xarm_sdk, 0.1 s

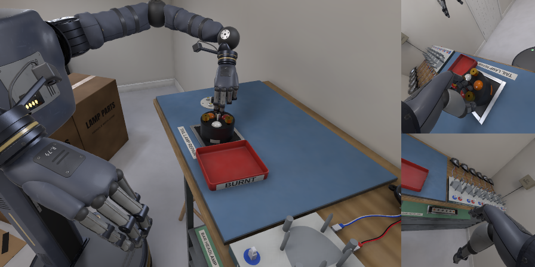R 430 -261 208, 0 0 -100, 100 0 0, 96, tips 15 -12 123, 21 106 124, 4 106 125, -13 107 122, -28 104 102. L 539 263 105, 0 0 -100, -8 100 0, 27, tips 15 -26 124, 24 -68 125, 6 -68 125, -10 -40 66, -21 -39 60. Base. Camera 595 -430 497, -14 79 -59, 98 18 1
right.set_servo_cartesian([430.0, -261.4, 208.1, 180.0, 0.1, 90.0])
right.set_gripper_position(850)
right.move_thumb(15.0, -12.0, 123.1)
right.move_index(21.1, 105.7, 124.2)
right.move_middle(4.0, 106.3, 125.3)
right.move_ring(-12.5, 106.7, 121.6)
right.move_little(-28.1, 104.4, 102.2)
left.set_servo_cartesian([539.1, 263.1, 104.6, 179.8, -0.1, -175.4])
left.set_gripper_position(240)
left.move_thumb(14.6, -26.1, 124.4)
left.move_index(24.0, -68.5, 125.2)
left.move_middle(5.8, -67.8, 125.1)
left.move_ring(-9.7, -40.4, 66.2)
left.move_little(-21.0, -38.7, 59.9)
base.move(0.0, 0.0, 0.0)

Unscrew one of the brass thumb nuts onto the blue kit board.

right.set_servo_cartesian([430.4, -261.9, 207.8, 180.0, 0.0, 90.0])
left.set_servo_cartesian([539.9, 262.4, 104.4, 179.8, -0.1, -203.4])
left.set_gripper_position(237)
left.move_thumb(14.2, -26.2, 124.4)
left.move_index(24.0, -68.5, 125.1)
left.move_middle(5.8, -67.6, 125.0)
left.move_little(-20.8, -38.6, 59.9)
